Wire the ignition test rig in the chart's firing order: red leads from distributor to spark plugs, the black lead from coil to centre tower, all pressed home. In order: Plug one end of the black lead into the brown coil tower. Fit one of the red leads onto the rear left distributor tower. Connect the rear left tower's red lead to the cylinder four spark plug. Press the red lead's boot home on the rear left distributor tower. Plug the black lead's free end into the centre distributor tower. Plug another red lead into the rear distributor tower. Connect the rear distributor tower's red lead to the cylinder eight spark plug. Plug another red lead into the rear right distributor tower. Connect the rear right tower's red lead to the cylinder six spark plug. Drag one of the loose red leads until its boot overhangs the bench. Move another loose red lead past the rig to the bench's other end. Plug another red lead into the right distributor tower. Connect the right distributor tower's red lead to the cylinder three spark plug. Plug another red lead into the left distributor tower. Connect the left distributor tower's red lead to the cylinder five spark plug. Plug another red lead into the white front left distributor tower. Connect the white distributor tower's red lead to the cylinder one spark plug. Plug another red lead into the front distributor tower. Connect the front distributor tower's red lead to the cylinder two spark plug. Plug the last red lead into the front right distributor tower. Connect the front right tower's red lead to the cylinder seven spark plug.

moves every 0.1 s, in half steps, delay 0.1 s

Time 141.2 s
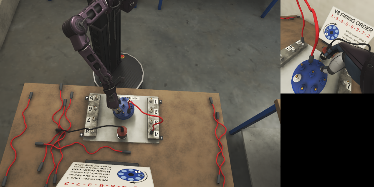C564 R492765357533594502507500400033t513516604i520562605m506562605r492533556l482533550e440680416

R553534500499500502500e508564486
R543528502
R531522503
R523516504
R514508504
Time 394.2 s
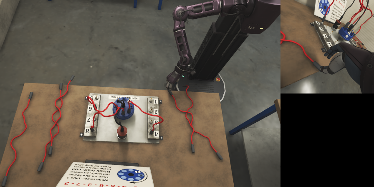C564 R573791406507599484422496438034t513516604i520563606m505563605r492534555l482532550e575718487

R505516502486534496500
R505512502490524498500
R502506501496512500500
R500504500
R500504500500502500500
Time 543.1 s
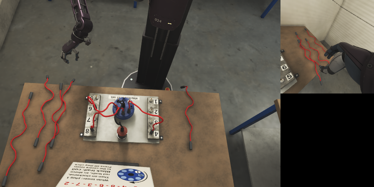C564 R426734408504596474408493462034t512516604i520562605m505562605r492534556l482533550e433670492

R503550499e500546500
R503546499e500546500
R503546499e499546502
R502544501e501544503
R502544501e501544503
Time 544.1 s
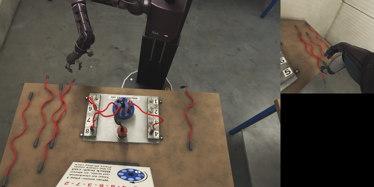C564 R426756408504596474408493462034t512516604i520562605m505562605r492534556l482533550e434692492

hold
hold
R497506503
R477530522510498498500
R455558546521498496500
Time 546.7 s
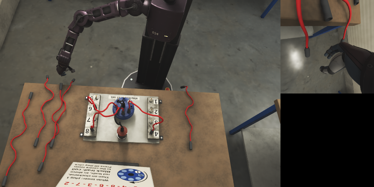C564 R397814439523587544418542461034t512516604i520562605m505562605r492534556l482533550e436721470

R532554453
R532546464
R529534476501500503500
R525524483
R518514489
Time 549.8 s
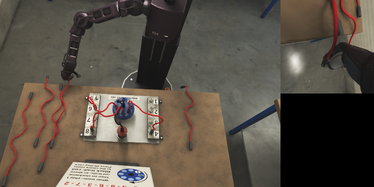C564 R405811429520591537419536454009t512529605i518551608m502551607r492533556l482533550e434715474

R507382508465486495500
R514386508463486494500
R521390512461484493500
R530396516463484494500
R544402520463484494500
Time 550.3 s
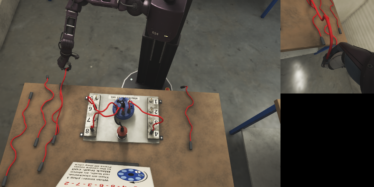C564 R407786430520597514426524437009t512529605i518551608m502551607r492533556l482533550e433696490

R558408526460484495500e535412568
R571416532460484495500e543422570
R581422534462484496500e549432571
R587424535465486495500e555440569
R586432532469488495500
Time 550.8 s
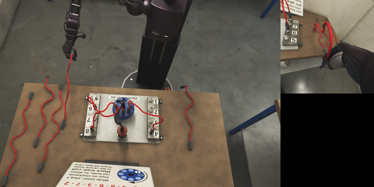C564 R421764437523596486437504423009t512529605i518551608m502551607r492534556l482533550e442676507

R559458520479492497500
R528484506
hold
hold
hold
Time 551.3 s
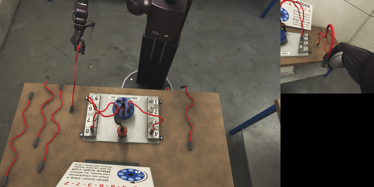C564 R432754441526593474441493419009t512529605i518551608m502551607r492534556l482533550e450669516

hold
hold
R505500498
hold
R503500497
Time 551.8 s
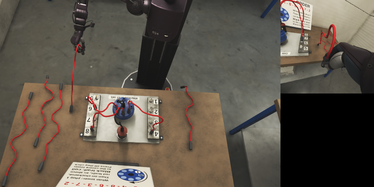C564 R432754441526593474441494419009t512529605i518551608m502551607r492533556l482533550e450669516

R503500497
hold
hold
B499499503
B495498511
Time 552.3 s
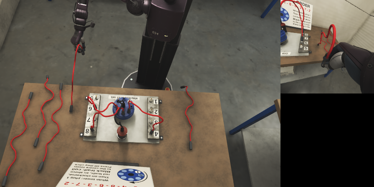C564 R432754441526593474441494419009t512529605i518551608m502551607r492534556l482533550e450669517

B490495522
B485492534
B480490545
B475488555
B472485563
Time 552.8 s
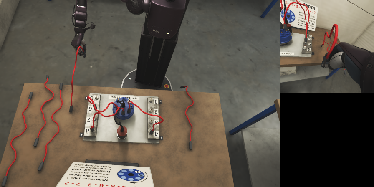C564 R435754436529593476449494414009t512529605i518551608m502551607r492534556l482533550e445669513

B469483570
B467482575
B466482578
B465481581
B466481580
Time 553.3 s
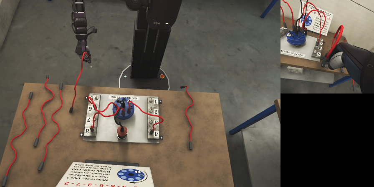C564 R445754426534593484473494404009t512529605i518551608m502551607r492533556l482533550e435669502

B467481577
B469482572
B471484567
B473486560
B477488551
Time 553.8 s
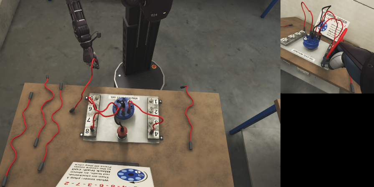C564 R458754416537593495503494400009t512529605i518551608m502551607r492533556l482533550e426669486

B482491540
B487494529
B492496518
hold
hold
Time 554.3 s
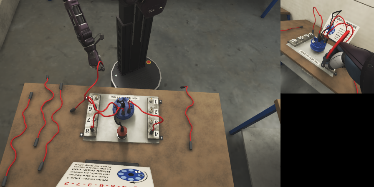C564 R464754414537593499514494401009t512529605i518551608m502551607r492533556l482533550e424669480

hold
hold
hold
hold
hold
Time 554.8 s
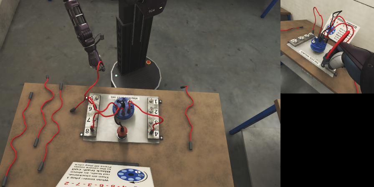C564 R464754414537593499514494401009t512529605i518551608m502551607r492534556l482533550e424669480

R508504462502512501500e485550500
R512506424504526502500e477592492
R513506403502534501500e482600472
R511506404501536503500e494580455
R514504410501538503500e505564441
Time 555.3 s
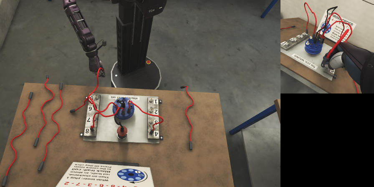C564 R466756400537593495497496400009t512529605i518551608m502551607r492534556l482533550e421686475

R522504413501540503500
R531504413497540501500
R539508414495538502500
R554512419495532502500
R568516428497526501500
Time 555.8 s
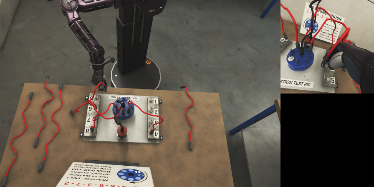C564 R472757378532593483466495406009t512529605i518551608m502551607r492534556l482533550e428695455

R568524443497516501500
R557530458
R535524476
R516514490
R505506498
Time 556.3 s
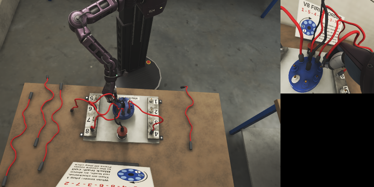C564 R485763366530593479457494410009t512529605i518551608m502551607r492533556l482533550e437698441

R502504501
hold
hold
hold
hold
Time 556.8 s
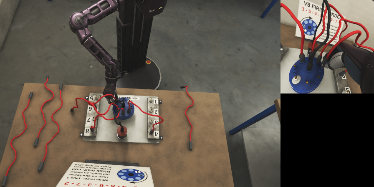C564 R485764366530593479457494410009t512529605i518551608m502551607r492533556l482533550e437698440

hold
R499498502
hold
R499498502
hold
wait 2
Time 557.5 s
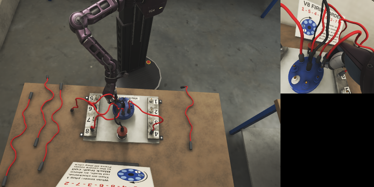C564 R485764366530593479457494410009t512529605i518551608m502551607r492533556l482533550e437698441

R502514501
R502530501501500498500
R501532503
R501522503
R503510503
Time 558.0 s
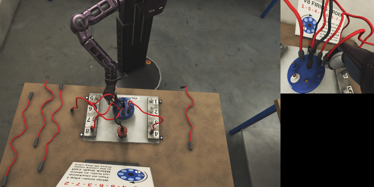C564 R485769366531593480457495410009t512529605i518551608m502551607r492534556l482533550e438699439

R504504502
R502502501
R500502500
R500502500
hold
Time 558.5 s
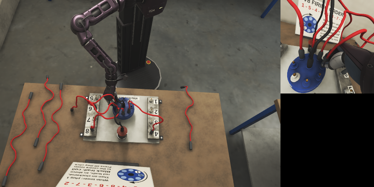C564 R485770366531593480457495410009t512529605i518551608m502550607r492534556l482533550e439700439

R500500500
hold
hold
hold
R502502501501500503500
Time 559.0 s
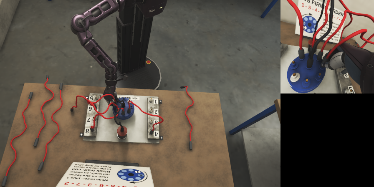C564 R485770366531593480457495410009t512529605i518551608m502550607r492533556l482533550e439700439

R502506501
R503514499501500503500
R504522502
R504526502
R504530502t496506498
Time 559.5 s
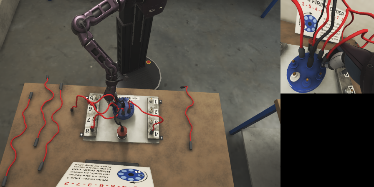C564 R485772366530593479457494410009t513530605i518552608m502551607r492533556l482533550e440701438

R504528500t496508497
Rt496512496
Rt497519494
Rt499525491
Rt500529488
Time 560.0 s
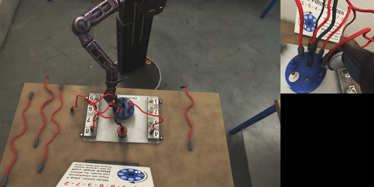C564 R485774366530593479457494410010t511527606i518550607m503549606r492534556l482533550e440701437

R504516502
R503518499
R502518496502500501500
hold
Rt496507498
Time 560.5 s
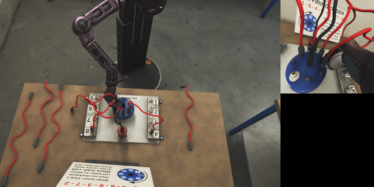C564 R485774366530593479457493410010t511528605i518551607m503550606r492534556l482533550e440702437

Rt497512497
Rt498517495
Rt500524492m501490496
Rt501531488i499494498
R504506502t502535485
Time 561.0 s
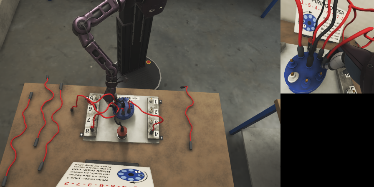C564 R485774365530593479457494410010t511526606i518548607m503548606r492534556l482533550e441702437

R502498501
R501494498
R501492498
hold
hold
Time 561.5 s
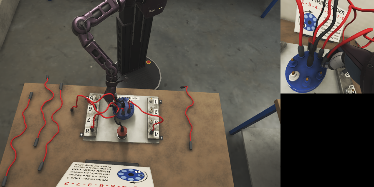C564 R485774366530593480457495410009t511529606i517549607m502550607r492534556l482533550e440701438

hold
R501496498t498504498i500494498m501491496
R496494500t499502500i500498500m500497499
R473474516t500499500i499501500m500501500
R445452539t500500499i499504500m499505501
R430444558t501497499i499506500m499507501
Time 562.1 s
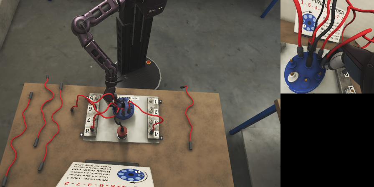C564 R483772366530593480457494410012t510526606i517551608m502548606r492533556l482533550e438700439

R431452565t501487499i500515499m500515499
R445462559t502489499i501515499m502510498e456482579
R459472547t501493500i503509498e466488566
R476482529i503503498m503501499e478494543
R490492513t501500500m502500500e489496519
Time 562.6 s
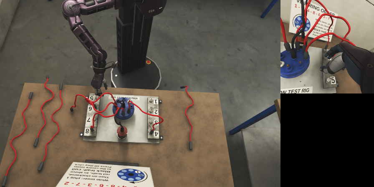C564 R467761380530593479457494410035t512515605i518563606m504563605r492533556l482533550e425694460

R498500504i501499499
R500502500
Rt500501500
hold
hold
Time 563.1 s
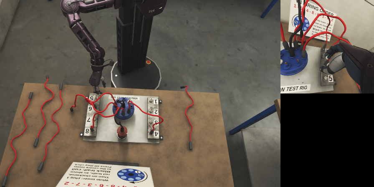C564 R466761381530593480457494410033t513516605i520562605m505563605r492534556l482533550e425694461

hold
R503500499
hold
R504500500
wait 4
R502498501
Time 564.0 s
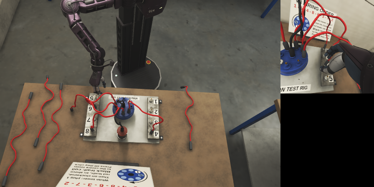C564 R466761381530593480457494410033t513517605i520562605m505563605r492533556l482533550e425694461

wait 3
B499498501
B495494502
B490487505
B485480508
B480473511
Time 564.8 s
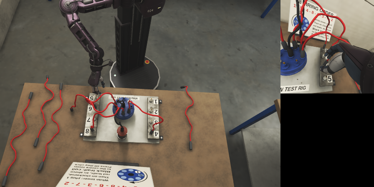C564 R462760381530593480458494409033t513517605i520562605m505563605r492533556l482533550e420694460

B475466513
B471460516
B468456518
B465452519
R502498501 B462448520
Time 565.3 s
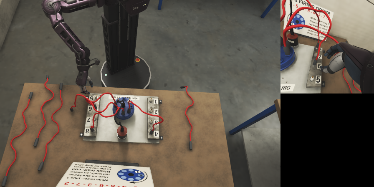C564 R444761381531593482464494407033t513517605i520562605m505563605r492533556l482533550e397694457

B460445521
B458442523
B458442523
B458441523
B459442523
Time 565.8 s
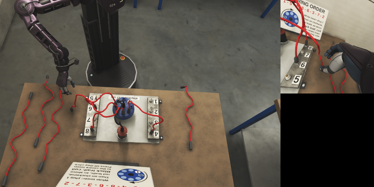C564 R421761379533593484471494405033t513517605i520562605m505563605r492533556l482533550e373694452

B460444522
B461447521
B464451519
B467455518
B470459516
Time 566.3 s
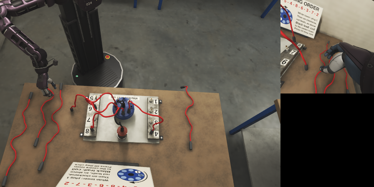C564 R398760375534593487478494403033t513517605i520562605m505563605r492533556l482533550e343694444

B474465514
B479472512
B484478509
B489485506
B494492503
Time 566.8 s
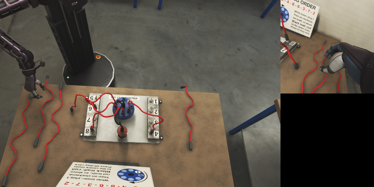C564 R385760372534593488482494402033t513517605i520562605m505563605r492533556l482533550e326694438

hold
hold
hold
hold
hold
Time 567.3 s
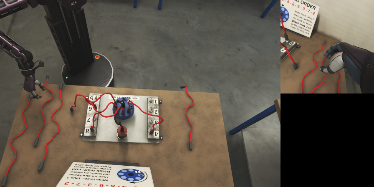C564 R385760371534593488483494402033t513517605i520562605m505563605r492533556l482533550e324694437

hold
hold
hold
R522532481506488505500
R537564462511474509500
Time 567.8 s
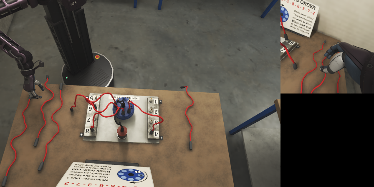C564 R386762370534594491485495401033t513517605i520562605m505563605r492533556l482533550e326695435

R546578451514466513500
R545574454514464513500
R542568460513464510500
R541566464513464510500
R544566471511464509500
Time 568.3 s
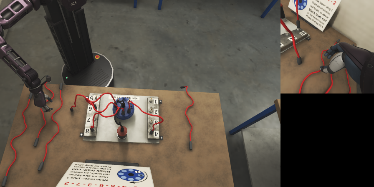C564 R395779361525596510512507401033t513517605i520562605m505563605r492533556l482533550e339700423

R548570480509464509500
R549566498508468506500
R547556512506472505500
R532536517504482502500
R515516511500490500500
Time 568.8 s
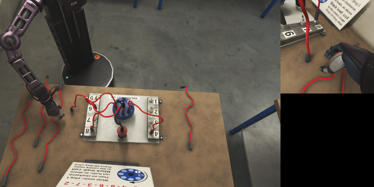C564 R406795359515596523538516409033t513517605i520562605m505563605r492533556l482533550e357709414

R505504504
R501502503
hold
R501500503
hold
hold
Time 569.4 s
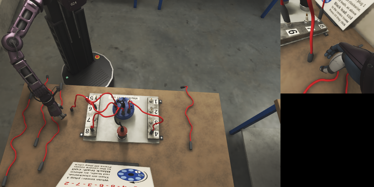C564 R407797360515596523540516410033t513517605i520562605m505563605r492533556l482533550e359712414

hold
hold
hold
R500496504
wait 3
R520508514504500502500
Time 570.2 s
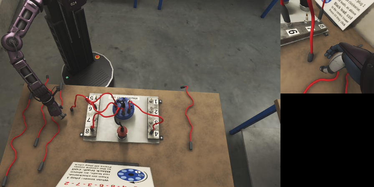C564 R407797360515596523540516410033t513517605i520562605m505563605r492533556l482533550e358711414

R540516523506502501500e528502491
R548518526
R540514523504500500500
R530508520
R523504517503500499500
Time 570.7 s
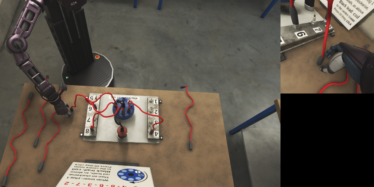C564 R416801365515595527540520410033t513517605i520562605m505563605r492533556l482533550e364712412

R518502513
hold
R505500504
R502500501
hold
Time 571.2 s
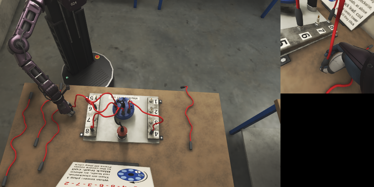C564 R418801366515595528540520411033t513517605i520562605m505563605r492533556l482533550e366713412

R499500502
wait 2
R501498503
Rt501514500i498493501m498491501
Rt501516500i499493501m498492502
Ri499492501m498492502
